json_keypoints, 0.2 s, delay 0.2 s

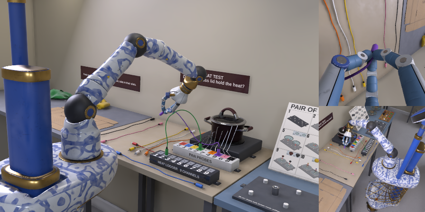R 578 -63 171, 6 63 -77, 68 54 50, 2, tips 0 -8 146, 8 5 146, -8 5 147. Base. Camera -822 -814 590, 84 48 -24, 50 -87 4
{"arm": {"points": [571.3, -139.1, 263.1, 571.0, -68.7, 165.2, 585.7, -57.0, 176.0], "thumb": [0.0, -7.7, 146.5], "index": [8.4, 5.2, 146.1], "middle": [-7.7, 4.5, 146.8]}, "base": [0.0, 0.0, 0.000]}

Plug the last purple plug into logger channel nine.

{"arm": {"points": [542.3, -194.4, 356.4, 545.5, -136.2, 251.1, 554.5, -121.6, 261.3], "thumb": [0.0, -3.6, 144.7], "index": [0.3, -0.9, 140.5], "middle": [-5.0, 4.7, 145.9]}, "base": [-0.1, 0.1, 0.000]}
